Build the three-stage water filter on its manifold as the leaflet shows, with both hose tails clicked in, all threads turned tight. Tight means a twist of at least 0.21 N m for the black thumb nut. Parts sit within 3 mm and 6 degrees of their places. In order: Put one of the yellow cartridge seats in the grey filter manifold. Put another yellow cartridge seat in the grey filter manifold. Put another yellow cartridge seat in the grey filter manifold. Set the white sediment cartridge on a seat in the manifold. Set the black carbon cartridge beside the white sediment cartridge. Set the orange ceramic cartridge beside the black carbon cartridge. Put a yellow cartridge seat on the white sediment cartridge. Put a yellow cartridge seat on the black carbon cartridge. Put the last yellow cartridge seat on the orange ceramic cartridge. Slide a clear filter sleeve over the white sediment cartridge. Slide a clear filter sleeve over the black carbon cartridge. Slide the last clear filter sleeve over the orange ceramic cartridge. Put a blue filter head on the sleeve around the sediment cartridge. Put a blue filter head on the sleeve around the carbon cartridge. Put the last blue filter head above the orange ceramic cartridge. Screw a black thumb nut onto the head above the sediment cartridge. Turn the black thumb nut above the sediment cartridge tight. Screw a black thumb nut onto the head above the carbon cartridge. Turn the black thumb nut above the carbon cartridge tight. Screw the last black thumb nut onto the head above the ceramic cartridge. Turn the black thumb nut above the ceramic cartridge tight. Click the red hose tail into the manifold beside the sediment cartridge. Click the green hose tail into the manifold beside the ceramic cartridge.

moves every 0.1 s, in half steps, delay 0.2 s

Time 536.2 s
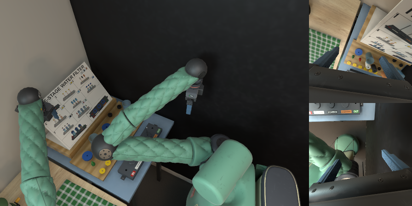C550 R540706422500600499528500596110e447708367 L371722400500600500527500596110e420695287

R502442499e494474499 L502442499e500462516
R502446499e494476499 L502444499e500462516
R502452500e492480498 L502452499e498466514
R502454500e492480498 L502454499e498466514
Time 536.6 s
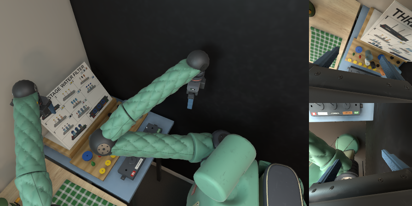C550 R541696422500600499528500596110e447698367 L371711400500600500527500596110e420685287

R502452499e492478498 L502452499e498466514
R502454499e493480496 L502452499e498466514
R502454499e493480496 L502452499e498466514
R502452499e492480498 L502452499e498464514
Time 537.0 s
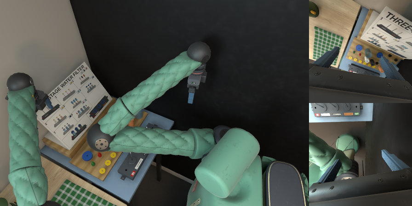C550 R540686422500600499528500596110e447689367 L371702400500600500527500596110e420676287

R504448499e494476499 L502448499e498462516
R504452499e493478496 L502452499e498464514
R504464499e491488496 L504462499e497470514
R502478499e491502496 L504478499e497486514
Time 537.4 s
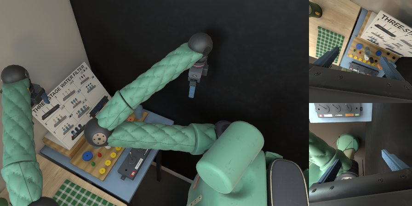C550 R541677422500600499528500596110e447679367 L371692400500600500527500596110e420666287

L502492499
hold
hold
hold
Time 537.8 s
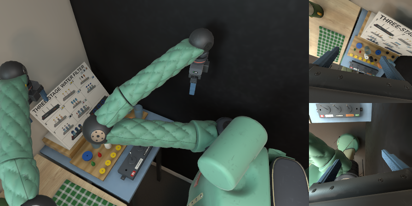C550 R540675422500600499528500596110e447676367 L371690400500600500527500596110e420663286

hold
B500502496
B500508484
B500516466
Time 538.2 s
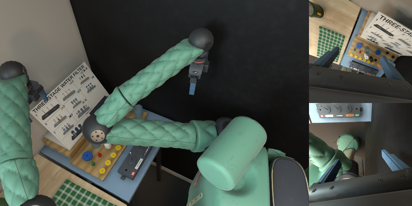C550 R541675422500600499528500596110e447676367 L371690401500600500528500596110e420663287

B501523449
B502528439
B502530436
B501527443
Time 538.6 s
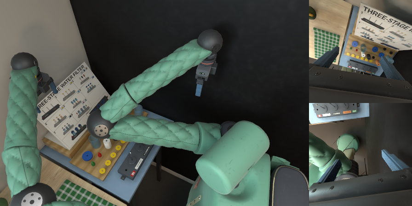C550 R552675418500600499540501592110e452676375 L381690419500600500540500592110e414663299

B501521454
B500513472
hold
hold
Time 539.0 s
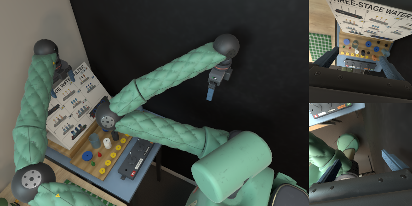C550 R562674411500600500552500586110e457676382 L393690434500600500552500586110e410663312

hold
R517482492e500510516 L509510488498500500460
R532464479e509490531 L515524475499500498460
R549444469e520472557 L521544460497498495460
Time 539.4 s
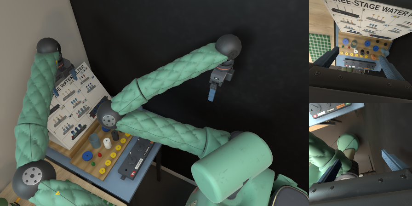C550 R563674411500600499552501586110e458675384 L393691434500600499552500586110e410663312

R559432462e530460570 L525560451498498493500
R566424459e540454585 L529576443496498493460
R564424461e541446558 L532582440496500493472
R564424461 L534588439494498490500
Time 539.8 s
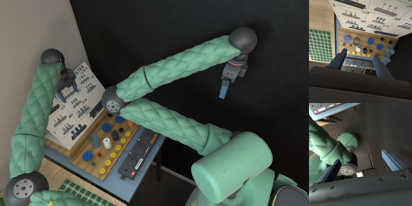C550 R574661404500600500552500586110e466662396 L398703425504600498551500586050e404668302

R564424459 L535588437494498490500
R567424457 L533590434494498490500
R564428461 L533590436496498491500e473556454
R552440468 L534592439496498491500e476556457
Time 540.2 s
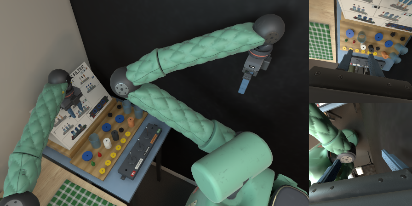C550 R587646397500600500552500586110e477643399 L404721413510599494550501587042e397678290

R537458478 L534590439494498490500e478558457
R519478490 L532590440494500490500e481558462
R507492498 L531590442494500490500e483556463
L531590442496498491500e485554461
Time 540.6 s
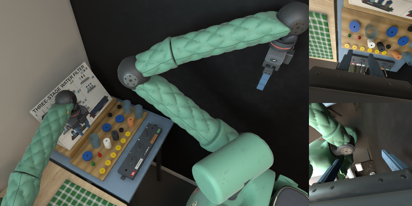C550 R594637392500600500552500586110e483633397 L411741400516598491549500587042e392688280

L534590441496498491500
L534588439496498491500
L534590439494498490500
L533590442494498492500
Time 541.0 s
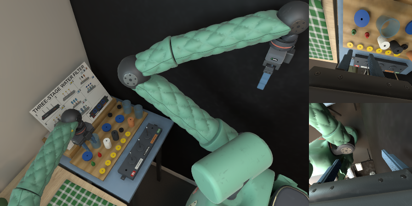C550 R594637392500600500552500586110e483633397 L417760388522597488548500588042e389699270

L532584446496498493500e495548470
L526572453496498493500
L523562460
L517542473497500495500
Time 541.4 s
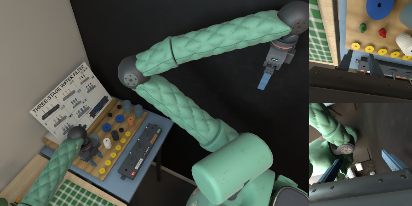C550 R594637392500600500552500586110e484633396 L423777377528595485547500588042e388708262

L513526483
L508510492
hold
hold
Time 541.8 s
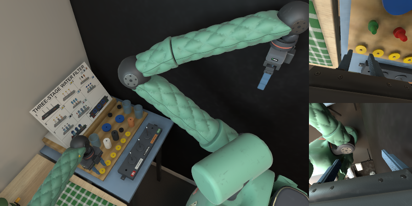C550 R594637392500600500552500586110e484633397 L425784373530594484547500588042e388712259

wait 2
R506498500 L504496501
R508498500
hold
R506498501 L504496501
hold
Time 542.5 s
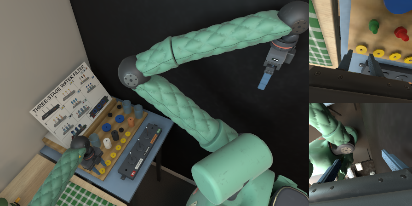C550 R594637391500600500552500586110e484633397 L425784373530594484547500588042e388712259

hold
L500510502
L499522504
L500526502
L501518502500500500500
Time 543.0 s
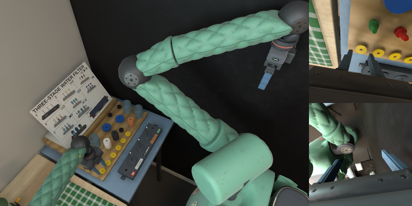C550 R595637392500600500552500586110e484633397 L425785373530594484547500588042e388714260

L502508500
hold
hold
hold
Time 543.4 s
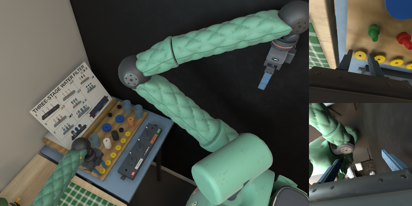C550 R594637392500600500552500586110e484633397 L425789373530594484547500588042e388715260

L502498500500500500487
hold
hold
hold
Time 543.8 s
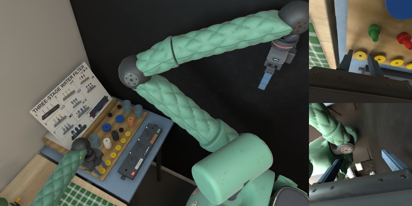C550 R595637392500600500552500586110e484633397 L425789373530594484547500588031e388715260

L504494501
L506480501500500500496
L510464502
L527448509e500476515
L545438516
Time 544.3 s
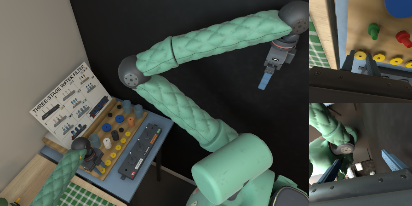C550 R594637392500600500552500586110e484633397 L426786374531594484547500588031e388714260

L566430523
L576430526
L585430530
L589436531e507468560
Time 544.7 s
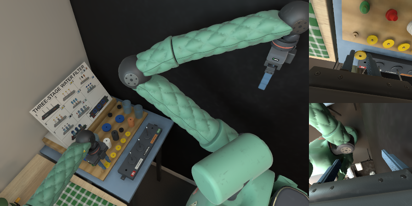C550 R595637392500600500552500586110e484633397 L437773378530594484547500588031e388707266

L589442531
L587446531
L580464527
L567478521
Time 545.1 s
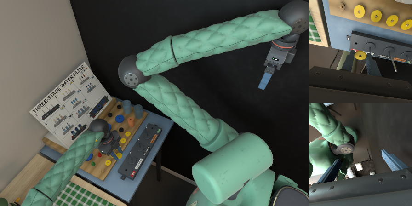C550 R595637392500600500552500586110e484633397 L455761384530594484547500588031e390700277

L544496513
L525508508
L510510502
hold
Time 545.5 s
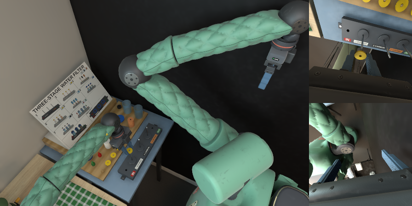C550 R595637392500600499552501586110e484633397 L464760387530594484547500588031e391700284

hold
hold
hold
hold
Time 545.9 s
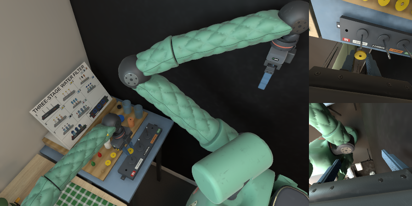C550 R595637392500600500552500586110e484633397 L465761387530594484547500588031e391700285

L502498499
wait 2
L500504498
L500510498
L500514498e500508502
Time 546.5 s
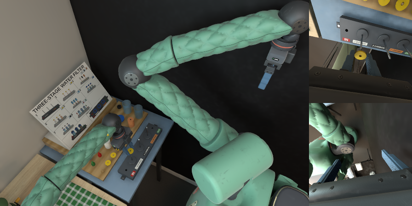C550 R595637392500600499552500586110e484633397 L465761387530594484547500588031e391700285

L502518499
L502530499
L502546499
L502564500
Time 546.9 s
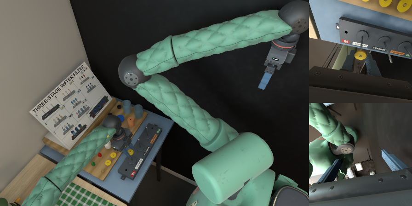C550 R595637392500600499552500586110e484632397 L465766387530594484547500588031e391702285

L502572500
L502568499e500540508
Re486516498 L502554499
L502534499
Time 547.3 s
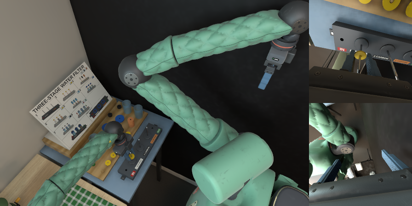C550 R595637392500600499552500586110e484632397 L465779387531594484547500588031e391710286

L502522499
L500504500
hold
L502498499
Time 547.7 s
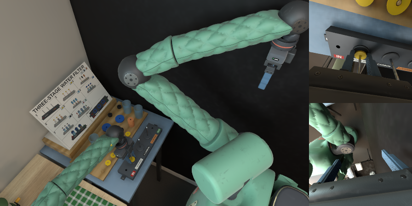C550 R595637392500600500552500586110e484632396 L465785387530594484547500588031e391713286

hold
L502498499500500500511
hold
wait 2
L500496500
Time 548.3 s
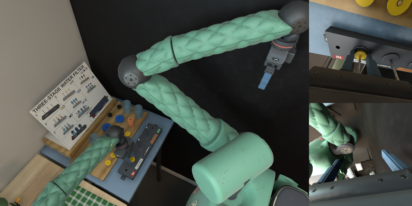C550 R595637392500600499552500586110e484632396 L465785387530594484547500588042e391713286

L490486499
L474476497e499486489
L448476493
L426484491
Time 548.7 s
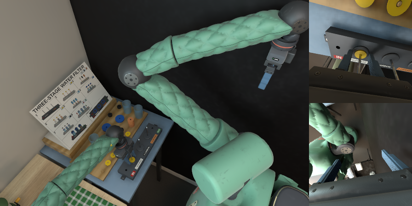C550 R595637392500600499552500586110e484632396 L463784387530594484547500588042e391712285

L405496490
L399502491
L407508491e496508468
L423510493e497506479
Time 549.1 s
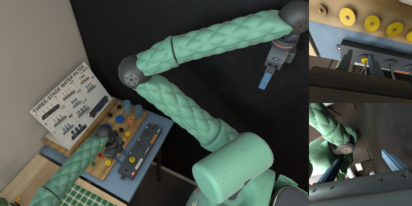C550 R595637392500600500552500586110e484632396 L447782386531594484547500588042e389712276

L450508495
L470504496
L488506499
hold
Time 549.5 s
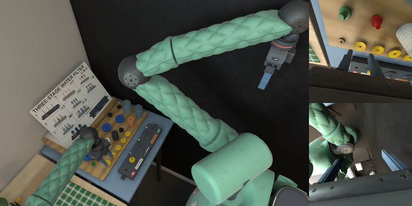C550 R595637392500600500552500586110e484632396 L432784385531594484547500588042e389712272

hold
hold
hold
hold
L504496501
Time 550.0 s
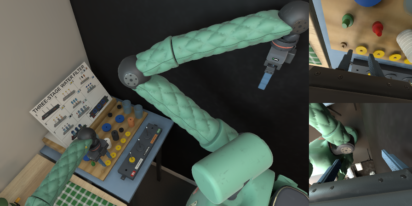C550 R595637392500600500552500586110e484632396 L431784385530594484547500588042e389712272

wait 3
L502510500
L502520500
L502524500
L502516500
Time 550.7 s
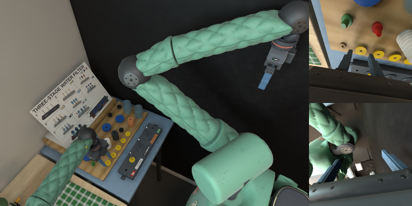C550 R595637392500600500552500586110e484632396 L431787385531594484547500588042e389713272

L502508499
L502502499
hold
hold
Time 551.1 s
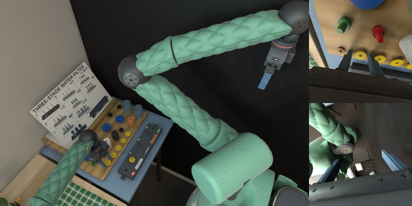C550 R595637392500600500552500586110e484632396 L431789385531594484547500588042e389715272

L502496500500500502486
hold
hold
hold
hold
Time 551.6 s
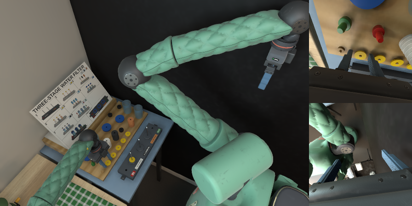C550 R595637392500600500552500586110e484632396 L431789385530594484547500588042e389715272

hold
L502496500
L506480501
L513460505
L531442514e503474521
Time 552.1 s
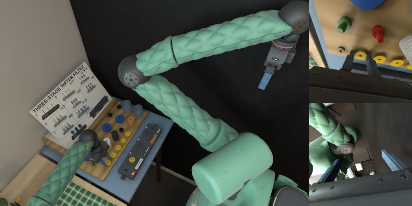C550 R595637392500600500552500586110e484632396 L431789385530594484547500588031e389714273

L553436526e505470536
L574432535e509470554
L586430543e512474565
L593430547e514474568
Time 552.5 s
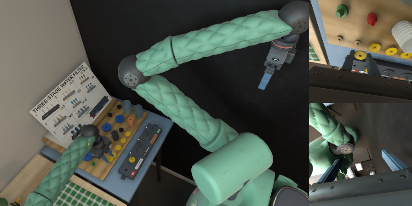C550 R595637391500600500552500586110e484632396 L438778388530594484547500588031e390708278

L595438547e518474575
L595442547
L592450544
L587464541
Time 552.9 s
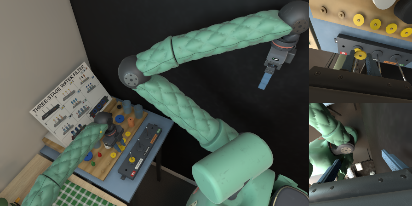C550 R595637392500600499552500586110e484632396 L457765398529594484547501588031e393700293

L572478533
L550496521e514502541
L528508511
L512508503
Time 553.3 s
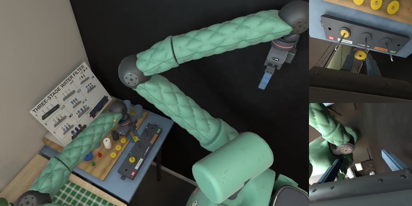C550 R595637392500600499552501586110e484632396 L473759406529594484547501588031e397698305

hold
hold
hold
hold
